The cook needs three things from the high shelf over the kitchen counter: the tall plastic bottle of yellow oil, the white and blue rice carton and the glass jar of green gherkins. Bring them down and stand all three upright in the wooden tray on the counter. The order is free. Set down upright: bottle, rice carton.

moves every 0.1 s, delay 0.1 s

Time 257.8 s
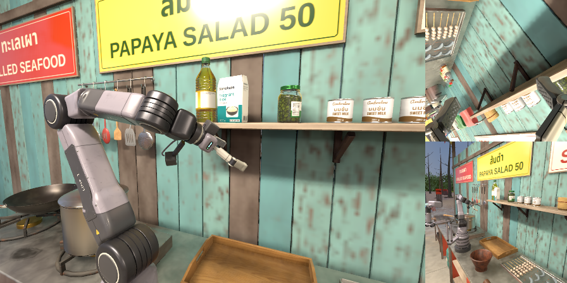C506 R512519357573547550464464586092

hold
R501497502497496499500
R502492506493489496500
R504488511489481493500
R505485514486475490500
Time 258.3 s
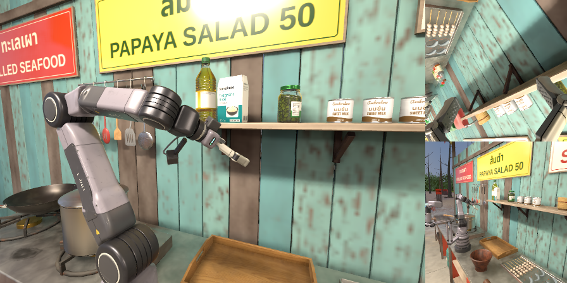C506 R512516360568548556450475583092

R506484516484471487500
R506484517484469485500
R506484518486468484500
R506484518487469482500
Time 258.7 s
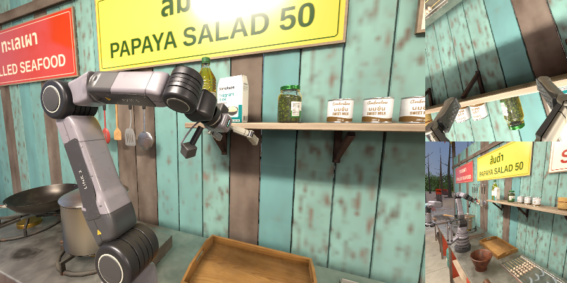C506 R515509367550550571417505555092

R506484517489469481500
R506483517490468480500
R506483517491469479500
R506484518492469478500
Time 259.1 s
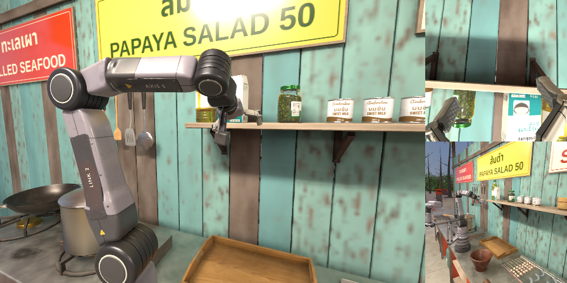C506 R517502374529551581407536511092

R506484517494470477500
R506484517496470477500
R506484517497470476500
R506484518498470475500
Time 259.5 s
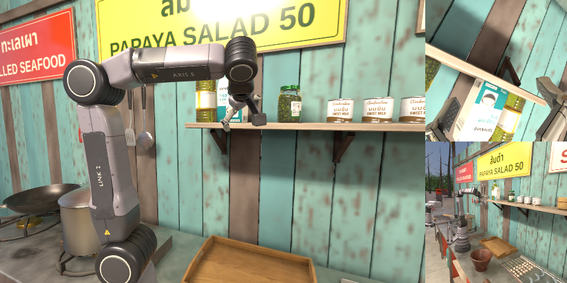C506 R520495381509551586429564470092

R506484517500471475500
R506484517502472474500
R506484517503472473500
R506484517504473473500
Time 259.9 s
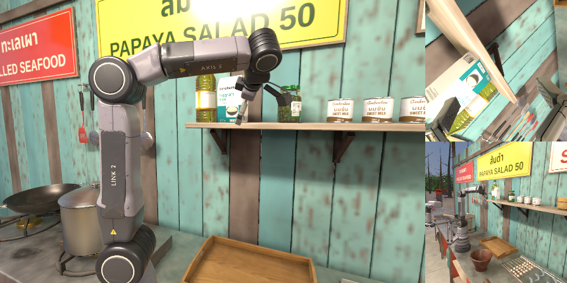C506 R522489387494549587468581451092

R506484517505473473500
R505484517506474472500
R505485517507475472500
R506485517508476472500
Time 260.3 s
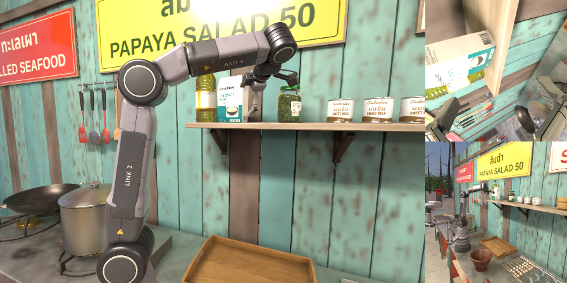C506 R524482395479549585528586458092

R506485517510476471500
R505485517511477471500
R505485517512478471500
R505485517513479470500
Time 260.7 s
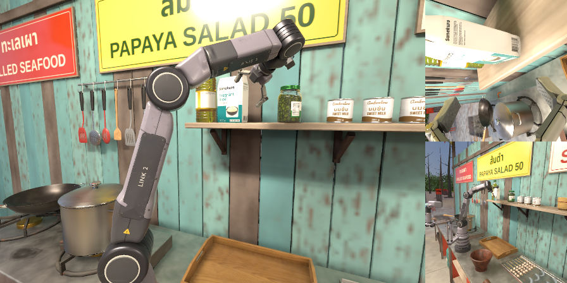C506 R527477401471547583567572482092

R505485517513480470500
R505485517514481470500
R505486516515483471500
R505487515515484472500
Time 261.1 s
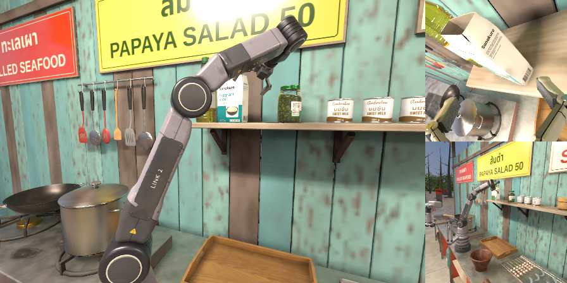C506 R529470408467545583592537517092

R504489512513487476500
R503491510510491482500
R501494506506495489500
R501498503503498495500
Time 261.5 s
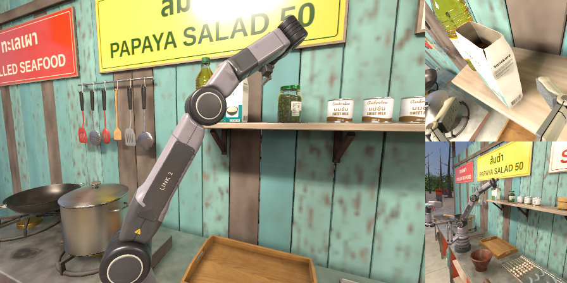C506 R530466413466541585593501537092

hold
hold
R499500500
R497500505501500501500
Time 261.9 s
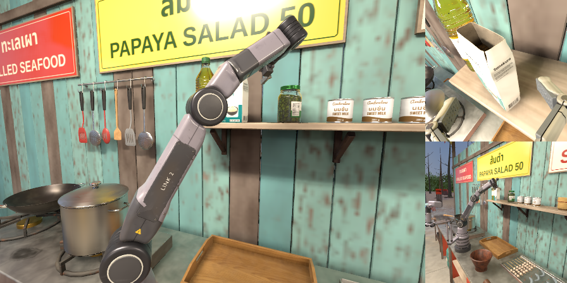C506 R530466413466541585593500537092

R494501512
R491501519502500501500
R489501524502500501500
R489501527
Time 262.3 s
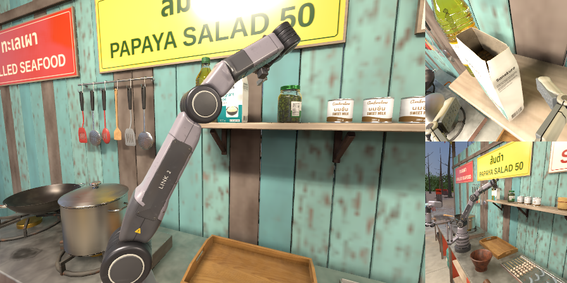C506 R528466419466538586593500537092

R489501528
R490501525
R491501520
R494501514
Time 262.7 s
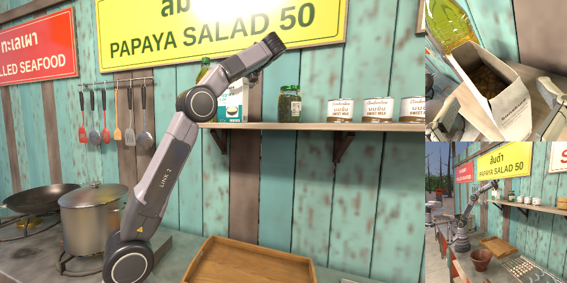C506 R523467431465538586593500537092

R496500510
hold
hold
hold
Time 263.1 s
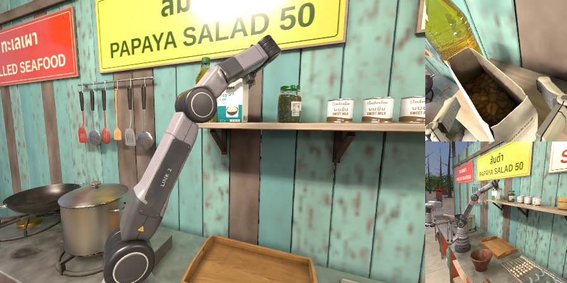C506 R522467433465538586593500537092

R500500500500500500460
R500500500500500500460
R500500500500500500460
R500500500500500500460
R500500500500500500465
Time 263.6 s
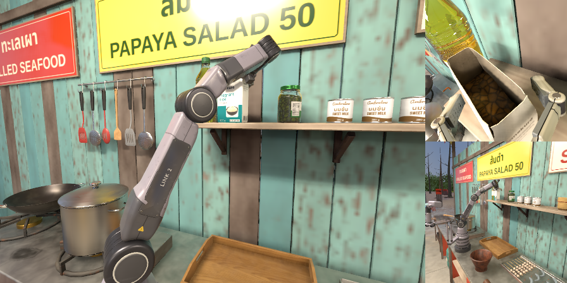C506 R522467433465538586593500537075

hold
hold
hold
hold
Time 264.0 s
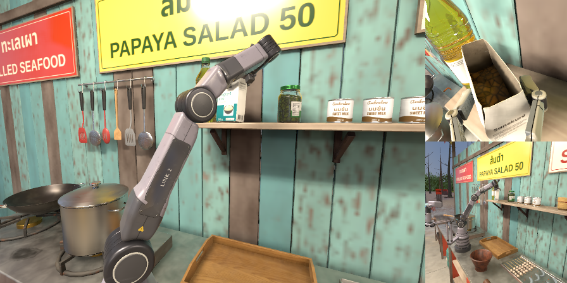C506 R522466433465537586593501537058

hold
R501500500
R501497500
R500492498
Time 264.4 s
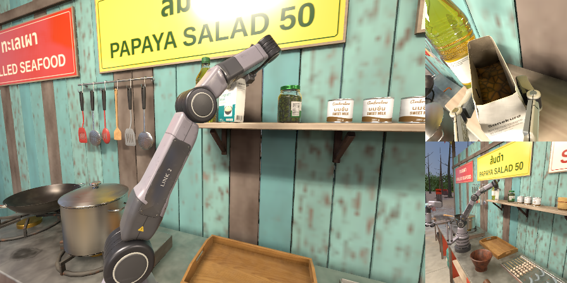C506 R522467433465538586593501537051

R499488495
R499489493501500500500
R499492492501500500493
R499495494
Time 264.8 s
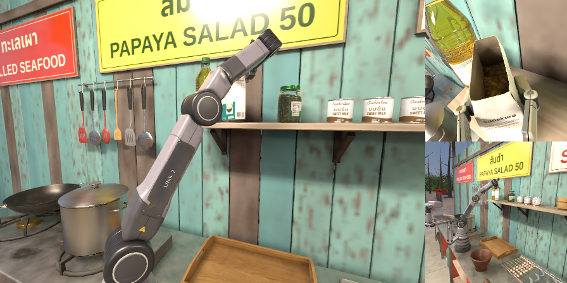C506 R522463432466538586593500537048

R499497497
R500499499
hold
hold
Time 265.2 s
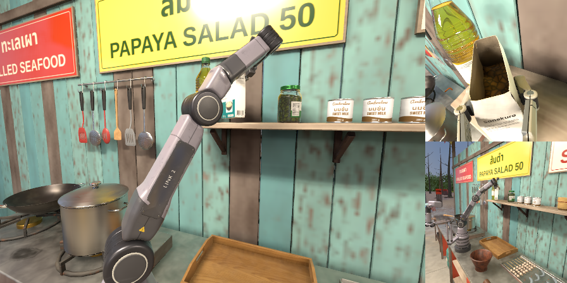C506 R521462430466538586593500537047

hold
hold
R501498497500503500500
R502496494500506500500
R502495490500510500500
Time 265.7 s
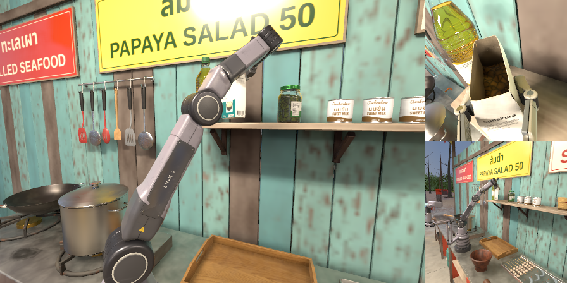C506 R522462430467538587593500536047

R503495487500513500500
R503494484500517500500
R504494483500519500500
R503495482500520500500
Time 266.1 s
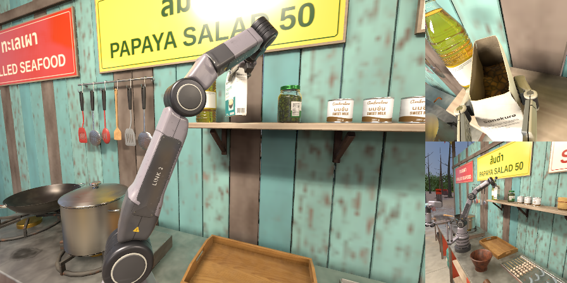C506 R523459424486537592599500515047

R503496481500520500500
R503497480500519500500
R503498479500519500500
R502499478500520500500
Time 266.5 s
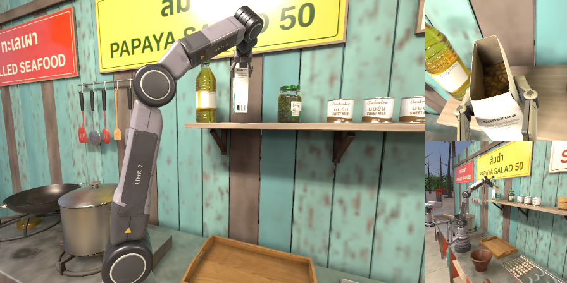C506 R524458417510537592599500490047

R502500477500520500500
R502502477500519500500
R502503476500519501500
R502505476500520501500
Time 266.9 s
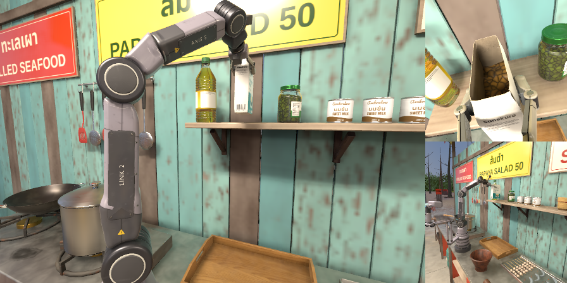C506 R525458408535538586593500462047

R502507475500520500500
R502510475500519499500
R504514475500519500500
R506521476500519500500
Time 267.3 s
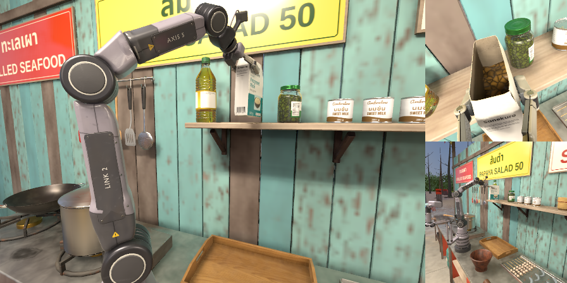C506 R526462397558538572578500437047

R508529477501519500500
R511539481500518500500
R513547485500516501500
R514552491500512501500
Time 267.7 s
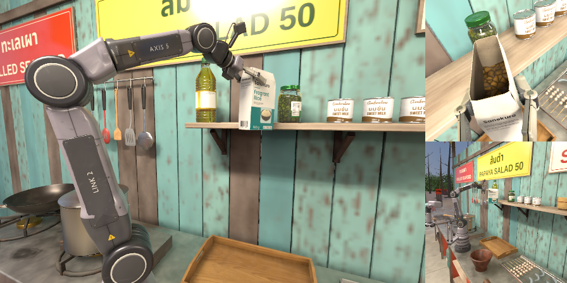C506 R530474388576537554558500418047

R515553494500509500500
R515554498500506500500
R515555500500504501500
R515555502500502501500
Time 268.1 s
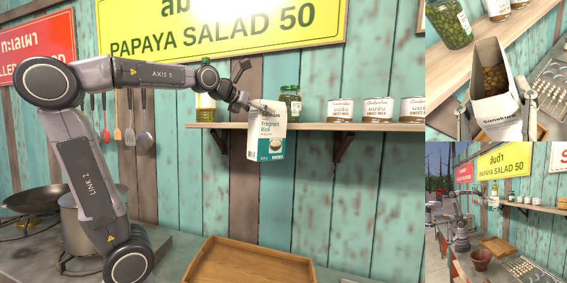C506 R536496385583537542545500411047

R515554503
R514554504500501500500
R514554504
R515554504
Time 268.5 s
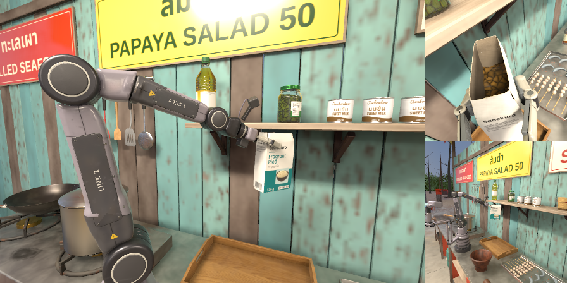C506 R543519386584537540543500410047

R515553505
R514553506
R513554507
R513554507
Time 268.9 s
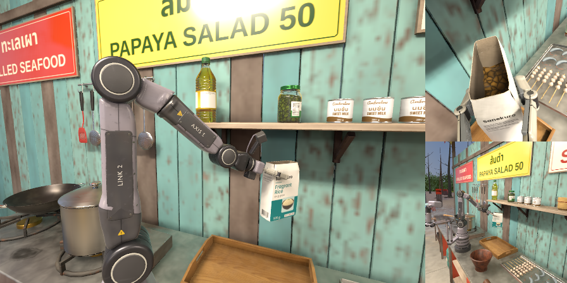C506 R549542388584537540543500410047

R512553507
R512553507
R511554507
R511554507
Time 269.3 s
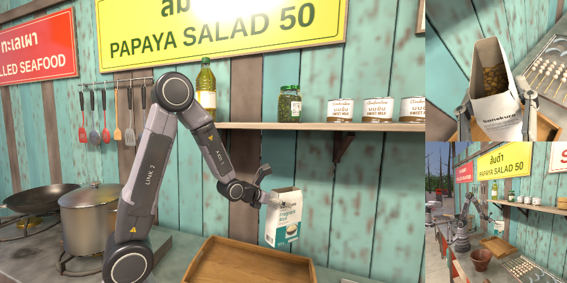C506 R555568392584537540543500410047

R510555506
R509555505
R508555505
R506554505
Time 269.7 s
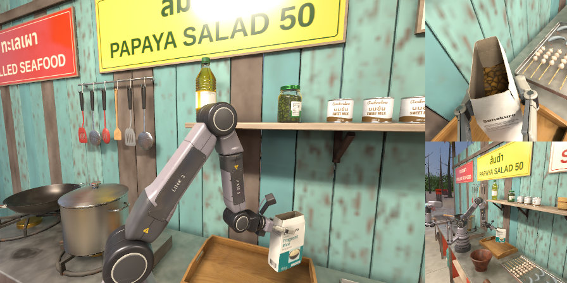C506 R559591394584537540543500410047

R504552503
R503545502
R502537501
R500527500
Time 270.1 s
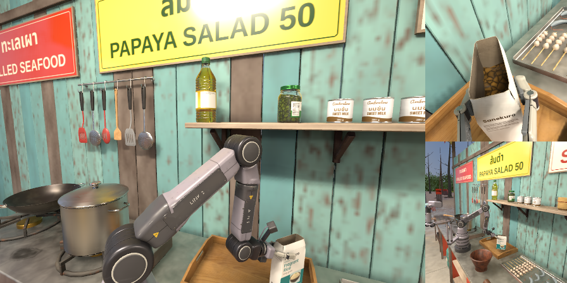C506 R561610396584537540543500410047

R500519500
R500513500
R500510500
R499508500
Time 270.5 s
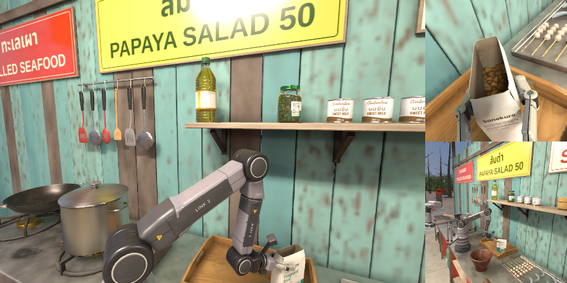C506 R561619396584537540543500410048

hold
hold
hold
hold
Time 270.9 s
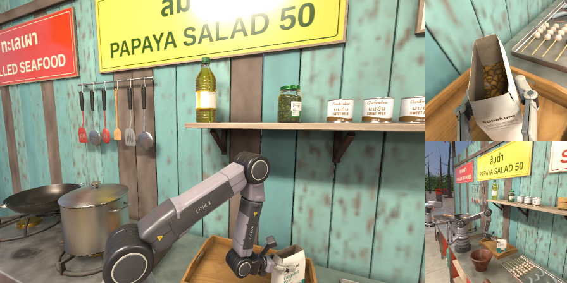C506 R561620396584536540543500410047

R500506500499499502521
hold
R500504500
hold
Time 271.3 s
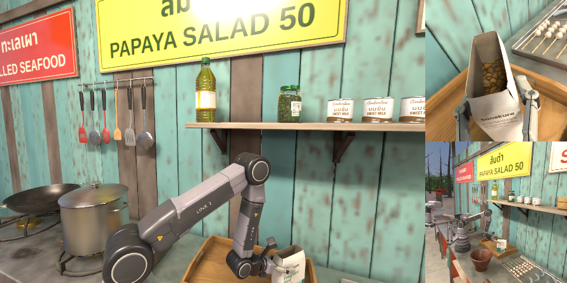C506 R561621396584537541544500410052

hold
hold
R499499499500500500524
R494495497499500501500
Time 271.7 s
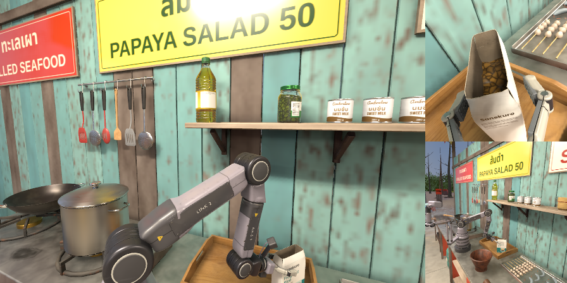C506 R561621396583537541544500410068

R488489494499500502500
R483484492498500503500
R480480490498500504500
R483471492498500505500
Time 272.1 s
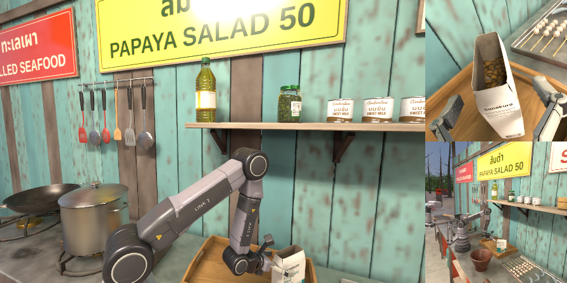C506 R557617394582540540544500410089

R489461494497500506500
R496452498497500505500
R501447500498500503500
R502445501499500502500
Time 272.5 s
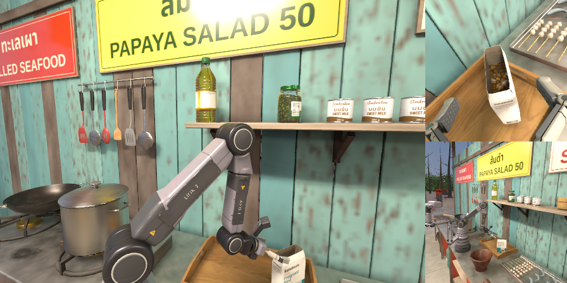C506 R552602391579547539544500410092

R500445501
R499445500500500501500
R498445499
R498445499500500501500
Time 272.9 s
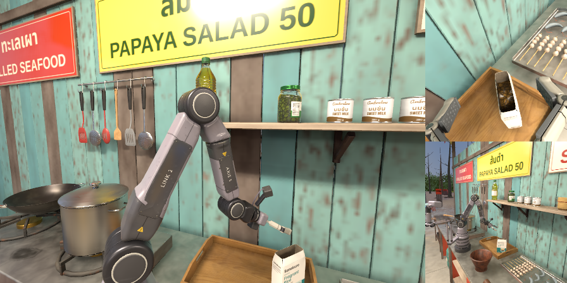C506 R552579391578549538544500410092

R497445499
R497446499
R497445499
R496445499
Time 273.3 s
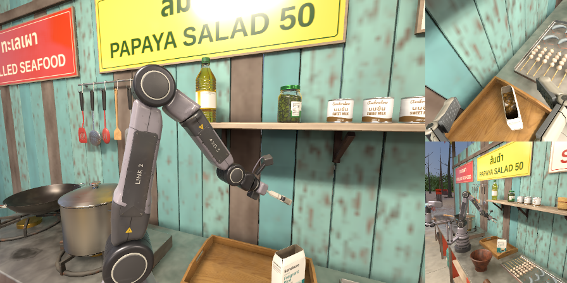C506 R550553391578550538544500410092

R496446499499500501500
R496445500
R496446501
R496446501500499500500
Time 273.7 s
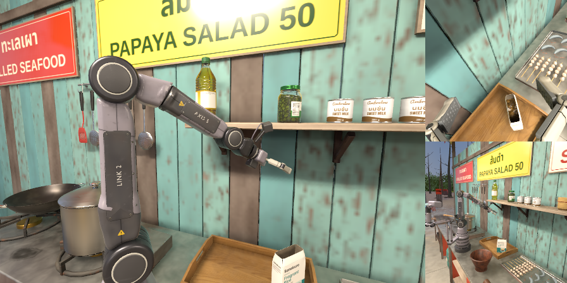C506 R549532390577551538544500410092

R496445502
R498446506500498500500
R500447512500497500500
R504451521500495500500
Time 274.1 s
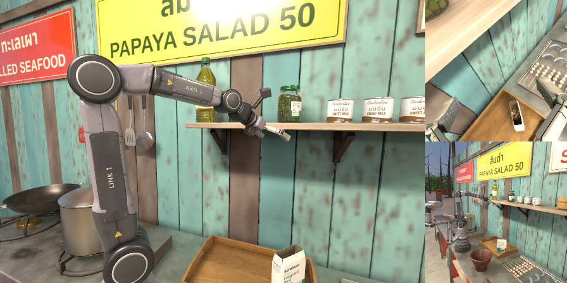C506 R547509391577551539545500411092

R507455529500494500500
R511462536500494500500
R513467540501493499500
R513472541501493499500
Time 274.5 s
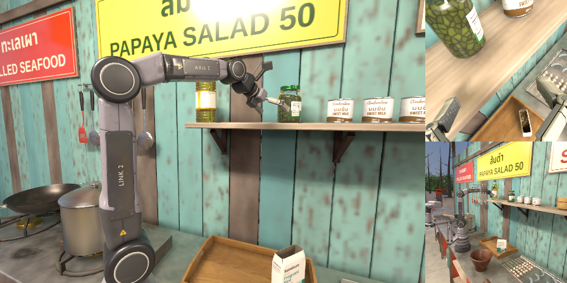C506 R550490402573551545552500415092

R512477538501494499500
R510483530500496499500
R507489522500497499500
R504494511
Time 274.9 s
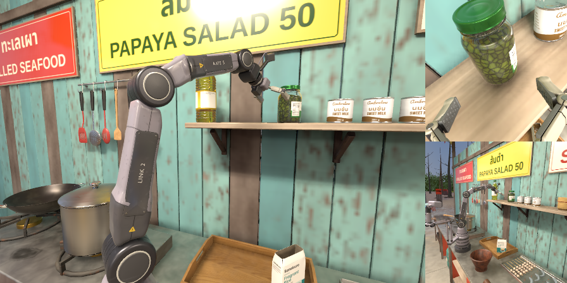C506 R555480418570551551559500419092

hold
hold
R500500500
R501500500
R507501500
